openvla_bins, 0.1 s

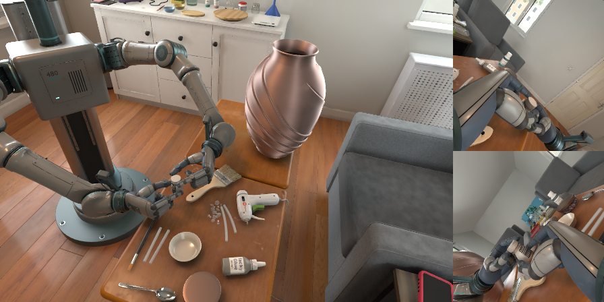R -142 106 748, 83 -41 39, 56 56 -61, 10, tips 16 25 122, 15 67 123, 7 33 71, -7 29 65, -17 31 57. L -131 73 731, -86 40 -31, -50 -58 64, 14, tips 15 -24 122, 15 -71 123, 6 -36 84, -9 -31 78, -18 -32 69. Camera 661, 5 -75 -65

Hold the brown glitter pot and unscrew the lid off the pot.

128 128 128 128 128 128 22 128 128 128 128 128 128 128 128 128 128 128 128 128 128 128 128 128 128 128 128 128 37 128 128 128 128 128 128 128 128 128 128 128 128 128 128 128
